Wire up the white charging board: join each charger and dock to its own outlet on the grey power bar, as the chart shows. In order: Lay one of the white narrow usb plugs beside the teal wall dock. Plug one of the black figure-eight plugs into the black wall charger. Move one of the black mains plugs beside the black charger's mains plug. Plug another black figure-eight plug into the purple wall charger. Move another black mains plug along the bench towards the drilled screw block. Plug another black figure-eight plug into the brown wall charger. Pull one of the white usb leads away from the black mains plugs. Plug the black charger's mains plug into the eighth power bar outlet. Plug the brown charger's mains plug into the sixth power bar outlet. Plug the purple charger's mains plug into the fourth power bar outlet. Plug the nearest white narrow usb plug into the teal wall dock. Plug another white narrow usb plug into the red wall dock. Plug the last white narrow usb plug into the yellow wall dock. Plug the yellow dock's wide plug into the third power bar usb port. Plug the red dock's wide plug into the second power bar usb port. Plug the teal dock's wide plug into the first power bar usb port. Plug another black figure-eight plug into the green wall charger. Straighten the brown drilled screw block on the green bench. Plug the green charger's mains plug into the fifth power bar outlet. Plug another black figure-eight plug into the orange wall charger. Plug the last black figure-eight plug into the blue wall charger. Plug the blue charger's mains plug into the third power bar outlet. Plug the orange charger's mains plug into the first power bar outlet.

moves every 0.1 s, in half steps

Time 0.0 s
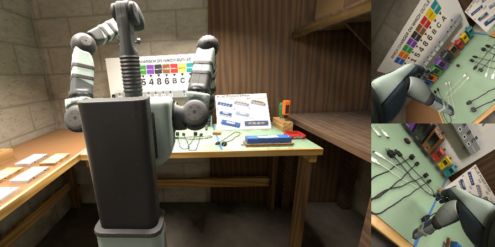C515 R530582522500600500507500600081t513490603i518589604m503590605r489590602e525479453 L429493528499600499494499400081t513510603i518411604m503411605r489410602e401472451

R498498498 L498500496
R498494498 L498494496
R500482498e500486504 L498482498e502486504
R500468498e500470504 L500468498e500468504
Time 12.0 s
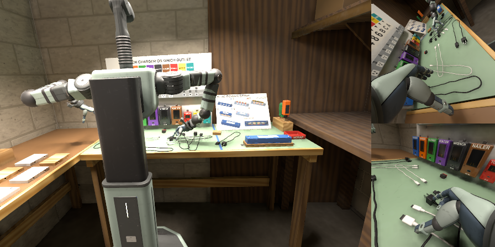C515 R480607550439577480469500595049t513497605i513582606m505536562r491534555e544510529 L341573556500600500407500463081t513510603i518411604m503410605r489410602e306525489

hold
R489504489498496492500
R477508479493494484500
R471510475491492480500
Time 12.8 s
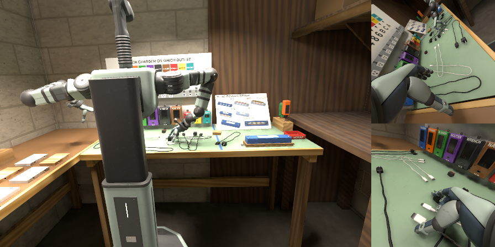C515 R474608546449583477466505594054t513497605i519592603m505536562r491534555e538508535 L341573556500600500407500463081t513510603i518411604m503410605r489410602e306525489

R506534494i493485503
R500530502i491481503
R497528512i489479503
R495526518i488477503
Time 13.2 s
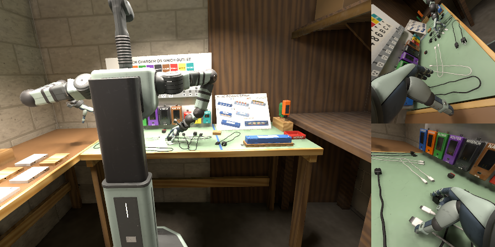C515 R473609548448583478465503594051t513497605i522586604m505536562r491534555e538510536 L341573556500600500407500463081t513510603i518411604m503410605r489410602e306525489

R499528520i487479502
R503530510i487482501
R508534500i487487501
Ri488492500
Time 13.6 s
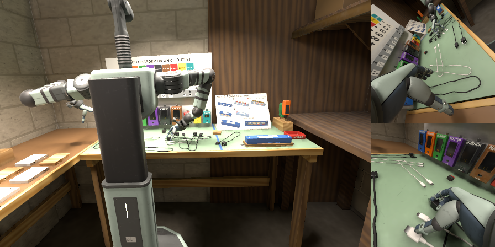C515 R471608552447582478465503594045t513497605i517572606m505536562r491534555e536509538 L341573556500600500407500463081t513510603i518411604m503410605r489410602e306525489

Ri488495500
Ri487498499
R513538489487500489500i487499499
R508534498498500492500i486501498
R498526506508500496500i486502498
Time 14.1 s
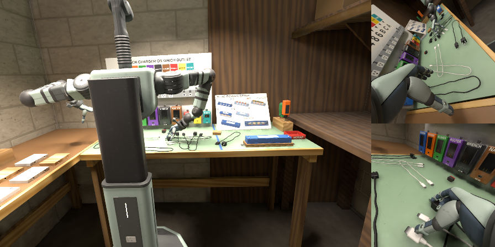C515 R470607552447582478464502593045t513497605i515573607m505536562r491534555e536510537 L341573555500600500407500463081t513510603i518411604m503410605r489410602e306525489

R493520514514502499500i486505497
R491516516514502501500i488509497
R491518512508502502500i490509497
R494518504i497505499
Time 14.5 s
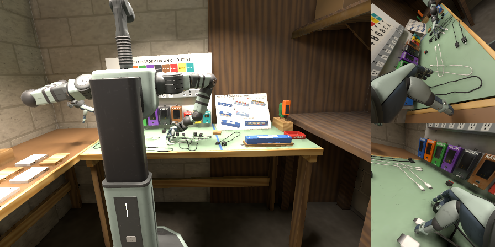C515 R468610555445583489465489593048t513497605i509579606m505536562r491534555e536516537 L341573557500600500407500463081t513510603i518411604m503410605r489410602e306525489

R498514496i502502500
R502508492500500500500
R507506486i503499500
R511504479i503499500
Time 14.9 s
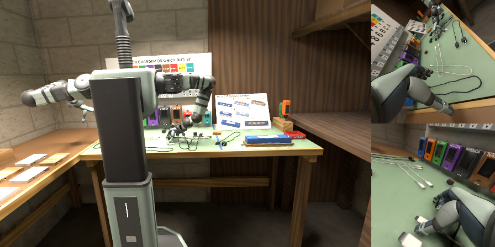C515 R468612554446583489465489593050t513497605i511583605m505536562r491534555e536519537 L341573556500600500407500463081t513510603i518411604m503410605r489410602e306525489

R511502475i502498499
R511502473
R511500471
R511500473t499499500
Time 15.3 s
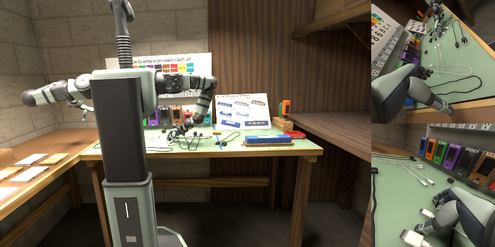C515 R470612550446583489465489593048t514498605i513581605m505536562r491534555e538519535 L341573556500600500407500463081t513510603i518411604m503410605r489410602e306525489

R507500484
Ri500501501
hold
Rt499499500
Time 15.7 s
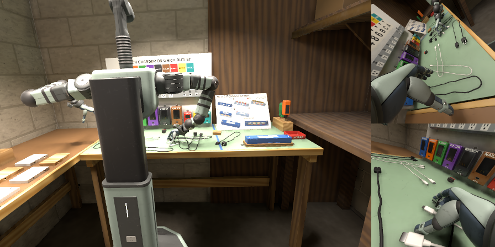C515 R471612548446583489465489593049t513497605i513582605m505536562r491534555e539520534 L341573556500600500407500463081t513510603i518411604m503410605r489410602e306525489

hold
Rt498499499
R502502498
Ri499500500
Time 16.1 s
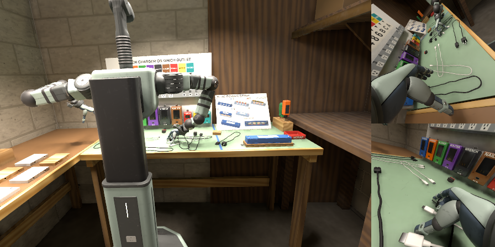C515 R471612548446583489465489593050t513497604i513582605m505536562r491534555e539520534 L341573556500600500407500463081t513510603i518411604m503410605r489410602e306525489

hold
R502502498t498500500
hold
hold
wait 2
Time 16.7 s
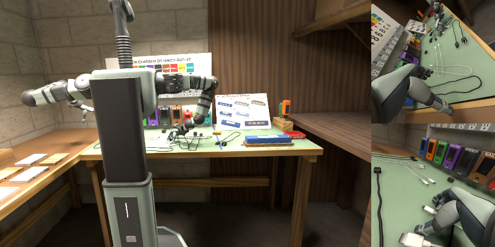C515 R471612548446583489465489593050t513497604i513582605m505536562r491534555e539520534 L341573556500600500407500463081t513510603i518411604m503410605r489410602e306525489

R500508502494500498500t499503498
R498512506488500495500t499507493
R496514508486500493500t500511489
R498518508486500495500t501511488i500501500
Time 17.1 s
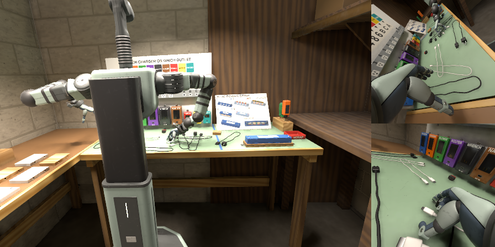C515 R470612549448584484465496594040t513506596i513581606m505535561r491534555e537517537 L341573556500600500407500463081t513510603i518411604m503410605r489410602e306525489

R500518504490500497500t501510492
R502520500t501511496
R504526498t501510499
R504530496t501505500
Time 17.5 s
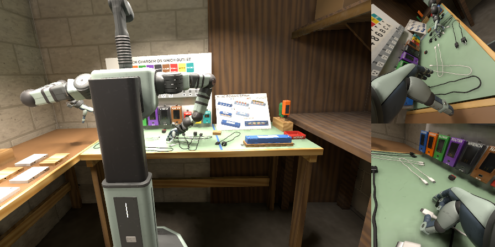C515 R470612550448584484465497594029t514516591i513581606m504535561r491534555e536516538 L341573556500600500407500463081t513510603i518411604m503410605r489410602e306525489

R506536494t500502500
R506540492
R506540492
Rt500501500
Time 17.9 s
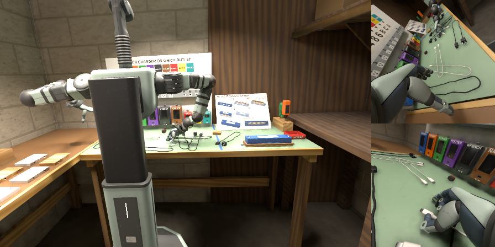C515 R470613550448584486466494594027t514518591i513581606m504535560r491534555e536517538 L341573555500600500407500463081t513510603i518411604m503410605r489410602e306525489

R502502506500500500500t499490504i499496495
Rt499486504i499493485
Ri499497485m501501502
Ri499501487
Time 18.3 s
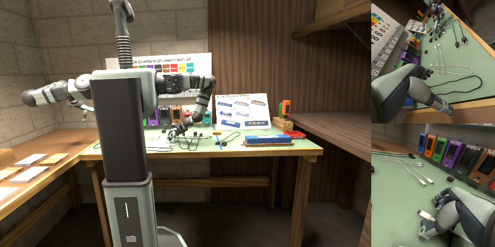C515 R470613552448584487466493594037t513506595i513576592m505536562r492534555e537517537 L341573557500600500407500463081t513510603i518411604m503410605r489410602e306525489

R502504492
Ri499500498m500501501
R502504496i499499501
Ri499497503
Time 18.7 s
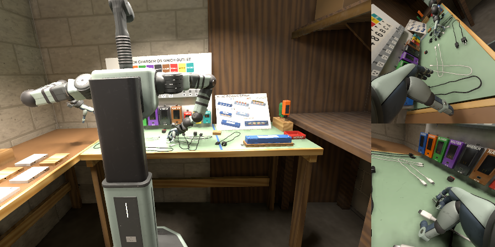C515 R470612551448584487466493594040t513505595i512578590m505537563r492534555e536517537 L341573556500600500407500463081t513510603i518411604m503410605r489410602e306525489

Ri499497504
Ri499496504
R502496496t500499502i500497505
R502482496t500495506i500500509m501500500
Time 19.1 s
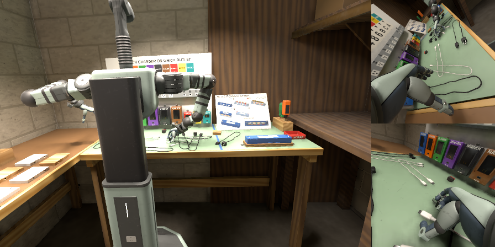C515 R470612551448584487466494594040t513505595i512577594m505537563r491534555e537517537 L341573556500600500407500463081t513510603i518411604m503410605r489410602e306525489

R502468498t500493509i500502512
R502462498t503495507i501502509m500500499
R502468498t501497504i501502504
R502482498t500499501i501501500
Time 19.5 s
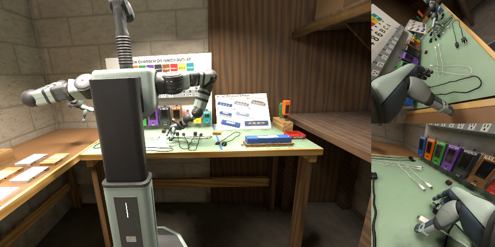C515 R470605551448584486466494594049t514498604i513581606m505537562r491534555e538510536 L341573556500600500407500463081t513510603i518411604m503410605r489410602e306525489

hold
hold
hold
R508500492490500497500
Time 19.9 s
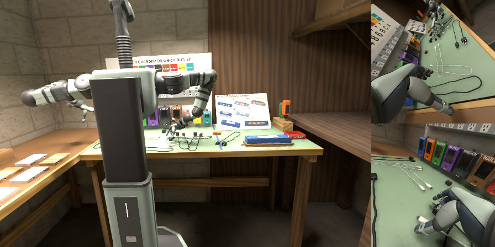C515 R470605551448584485466495594049t513497604i513581605m505537562r491534555e538509536 L341573556500600500407500463081t513510603i518411604m503410605r489410602e306525489

R515500485480500493500
R519502483474500491500
R519502481474500491500
R521502481474500491500
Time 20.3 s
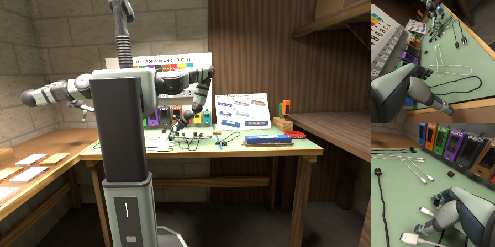C515 R474605547453583470466514593050t513497604i513581605m505537562r491534555e535502538 L341573556500600500407500463081t513510603i518411604m503410605r489410602e306525489

R519504483476500491500
R513514489484500495500
R506526496
R502528498
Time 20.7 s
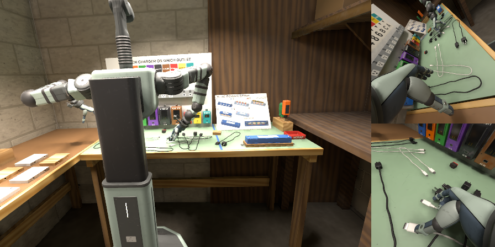C515 R476609546455581462467524591050t513497604i513581605m505537562r491534555e532501540 L341573556500600500407500463081t513510603i518411604m503410605r489410602e306525489

R500522502
R497510510
R491502518
R489500525
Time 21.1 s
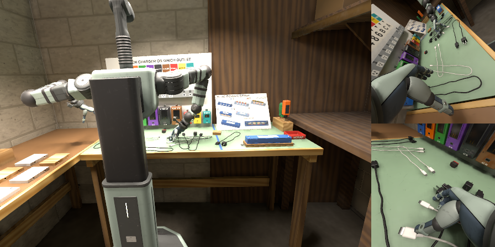C515 R475611549455581462467524591049t513497604i513581606m505537562r491534555e530503541 L341573556500600500407500463081t513510603i518411604m503410605r489410602e306525489

R491500522
R497500514
R500498504
R504490492i499502499
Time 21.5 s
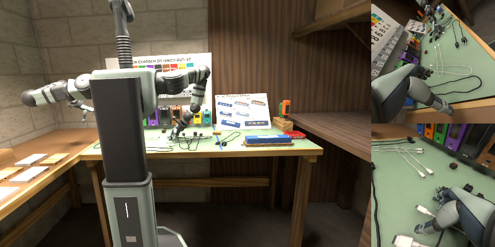C515 R474611551455581462467524591049t513497604i513581606m505537562r491534555e529503543 L341573556500600500407500463081t513510603i518411604m503410605r489410602e306525489

R505480486502500500500
R497482486512500503500
R488492491524498509500i500500501
R486500493531500512500
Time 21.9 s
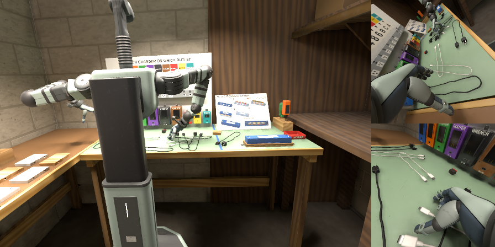C515 R473608549453583469466515593050t513497604i512583605m505537562r491534555e532503540 L341573556500600500407500463081t513510603i518411604m503410605r489410602e306525489

R488502495531500512500i500499500
R494502496520500507500
R498500498
L500500498
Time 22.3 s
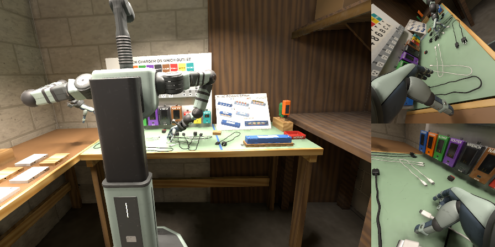C515 R471608549449584481465500594050t513497604i512581605m505537562r491534555e536510537 L341573556500600500407500463081t513510603i518411604m503410605r489410602e306525489

hold
hold
hold
Rt499503497i500496496
R500500498500502500500t499507493i500493492
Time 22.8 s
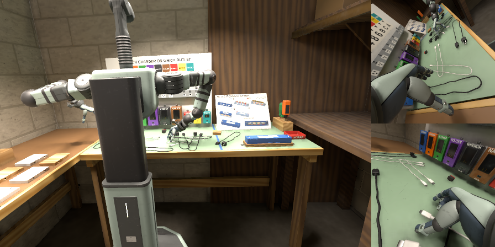C515 R471608549449584481465500594046t513499603i512578603m505537562r491534555e536510537 L341573556500600500407500463081t513510603i518411604m503410605r489410602e306525489

R500502498t500510488i501490488
R500504496t501511489i501491490
R502506498t501510492i501491494
R502506498t501510497i501490498
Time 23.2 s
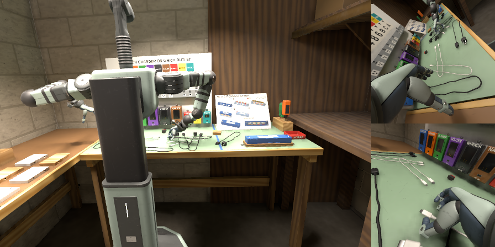C515 R470610549449584482466500594027t513512591i513566592m505537562r491534555e536512537 L341573556500600500407500463081t513510603i518411604m503410605r489410602e306525489

R502506498t500508498i500493499
R502508498t500504500i500495500
R500510498t500501500i500496500
R500512498
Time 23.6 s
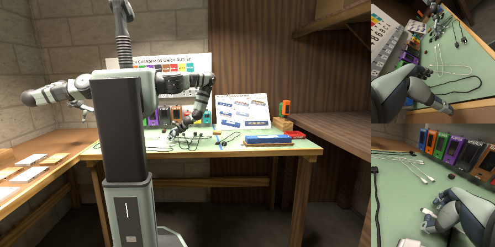C515 R470611549449584481466500594018t514518591i514560592m505537562r491534555e536513538 L341573556500600500407500463081t513510603i518411604m503410605r489410602e306525489

R500514498t500501500
R502516498t500502500
R502516498t500504498i501495498r500500499
R502516498t500501500i500499500r501500500
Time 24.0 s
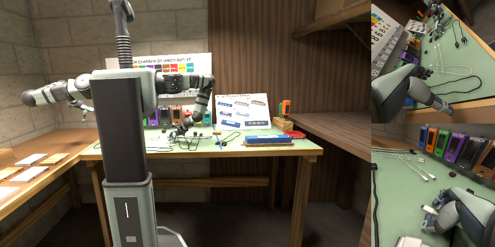C515 R470615549449584481466500594013t514520590i514556591m505537562r491534555e535516538 L341573556500600500407500463081t513510603i518411604m503410605r489410602e306525489

R502516498t500501500i500499500r501500500
R500514498500500502500i500502501r500500501
R500508498
Rt500501500
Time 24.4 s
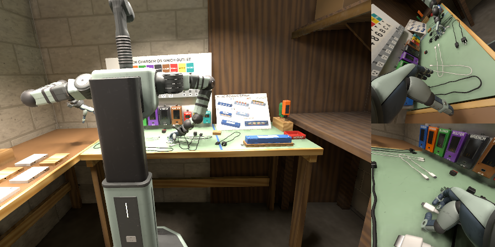C515 R470617549448583481466500594013t514521590i515556591m505537562r492534555e535519539 L341573556500600500407500463081t513510603i518411604m503410605r489410602e306525489

Ri500502500
Ri499502500
Rt500501501i500499501
R502502498t500505501i500496501
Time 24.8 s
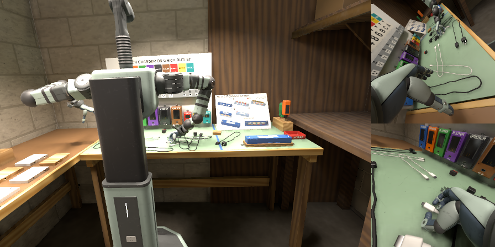C515 R470617549448584482466500594013t515521590i515557591m505537562r492534556e535519539 L341573556500600500407500463081t513510603i518411604m503410605r489410602e306525489

R502500498
Ri500495500
Ri500495500
R502496496t499502500i500495500
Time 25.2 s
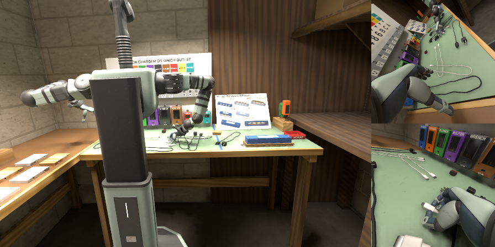C515 R470617549448584481466500594005t515526591i515551592m505537562r492534556e535519539 L341573556500600500407500463081t513510603i518411604m503410605r489410602e306525489

R502490496i500495500
R500484498t499499500i500499500
R500482500t500501498i501497498r500500499
R502486498t501504497i501495497m500500497r500500497
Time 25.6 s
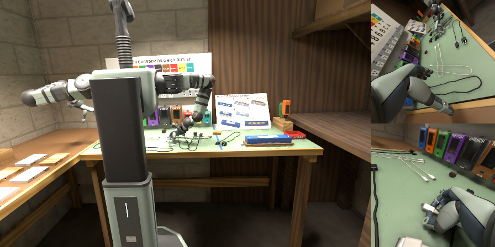C515 R470614549448584481466500594005t514526591i515549592m505537562r492534555e535516538 L341573556500600500407500463081t513510603i518411604m503410605r489410602e306525489

R502494498
hold
Rt500504499m500500497r500500498
R498496498t500506498i501494497r500500498
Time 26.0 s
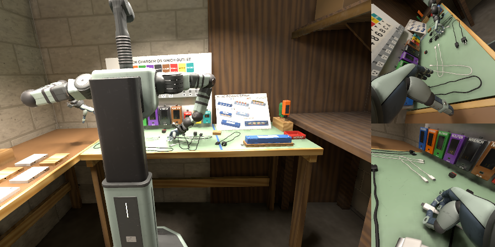C515 R470613549448584481466500594004t515526590i515548591m505537558r492534552e536516538 L341573556500600500407500463081t513510603i518411604m503410605r489410602e306525489

R478484497500496500500t501514494i503487493m500500497r500500498
R454470496500494500500t503521487i505481486m500500498r500500498
R436460495500492500500t503524485i505479483m500500498r500500498
R428456498500492500500t503525484i505478482m500500498r500500498
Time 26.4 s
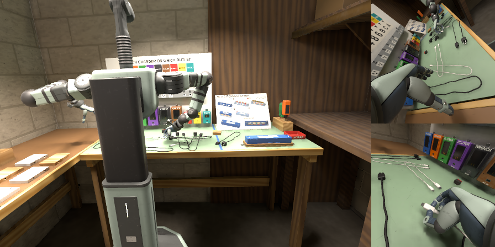C515 R460607549449584479462500593003t515527590i515548592m505537555r492534550e532512541 L341573556500600500407500463081t513510603i518411604m503410605r489410602e306525489

R426456498500492500500m500500498r500501498
R426456500500494500500
R426456502500494500500i505477481m500501498
R428456504500494500500
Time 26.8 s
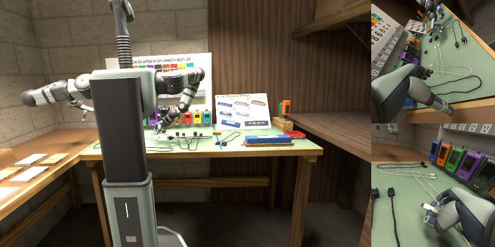C515 R445598549450584477458500591003t514528591i516548592m505538553r492535548e521506548 L341573556500600500407500463081t513510603i518411604m503410605r489410602e306525489

R426456506500494500500r500501499
R426458508500496502500
R426458508500496502500
R426458510500496500500
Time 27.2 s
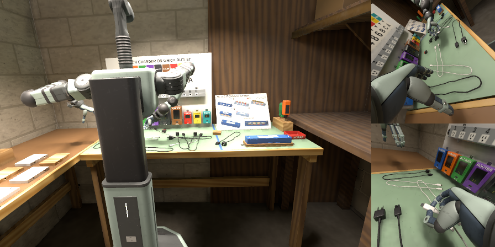C515 R429590552451583475455500589003t514528591i516548592m505538552r492536547e507497552 L341573556500600500407500463081t513510603i518411604m503410605r489410602e306525489

R427458512
R427458514500498500500
R429458514
R429458516500498500500
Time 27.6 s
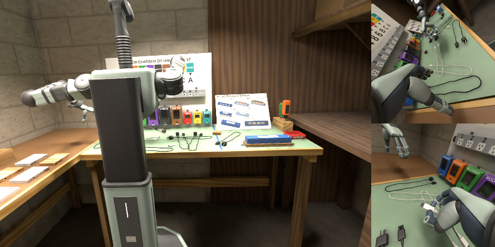C515 R413581555451583474454500589003t514528591i516548593m505538552r492536547e491486552 L341573556500600500407500463081t513510603i518411604m503410605r489410602e306525489

R429458516500496500500
R431458518e453476488
R443460521e465480488
R459462522502498500500e475480487
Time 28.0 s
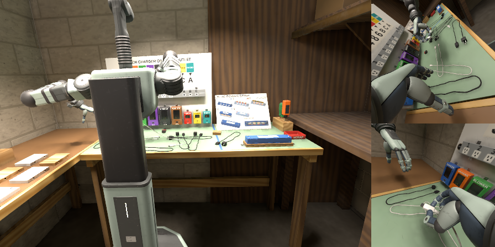C515 R400573559452583473452500588003t514528591i516548593m505538552r492536547e481480549 L341573556500600500407500463081t513510603i518411604m503410605r489410602e306525489

R481474513e486484491
R494488504
R502498498500500502500
hold
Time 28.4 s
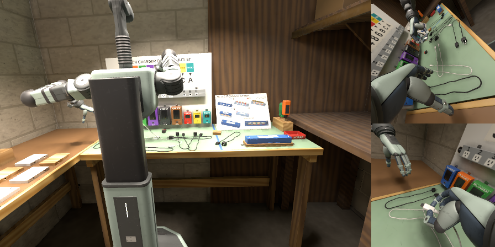C515 R398571561452583473451500587003t514528591i516548593m505538552r492536547e479478548 L341573556500600500407500463081t513510603i518411604m503410605r489410602e306525489

hold
hold
Re521522513
Re545544524
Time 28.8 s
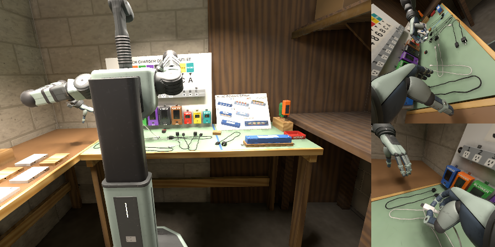C515 R398571561452583473451500587003t514528591i516548593m505538552r492536547e481480549 L341573556500600500407500463081t513510603i518411604m503410605r489410602e306525489

Re555558527
R504498500e549562524
Re545564520
Re539566516
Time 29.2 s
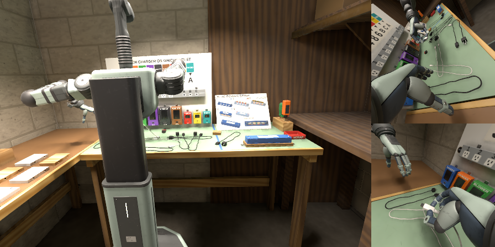C515 R398571561452583473451500587003t514528591i516548593m505538552r492536547e492492554 L341573556500600500407500463081t513510603i518411604m503410605r489410602e306525489

R526496499
R566494499500498500500
R598494497
R616494496500496500500e612504464
